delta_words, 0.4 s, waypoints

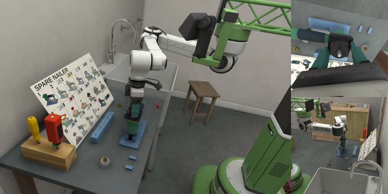R 3 472 655, -1 100 1, 13 1 -99, 61. Base. Camera 657, 6 52 85, 99 -11 0

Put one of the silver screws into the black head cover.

R left 7 up 39 away 1 tipaway 0 close 38 B500500500
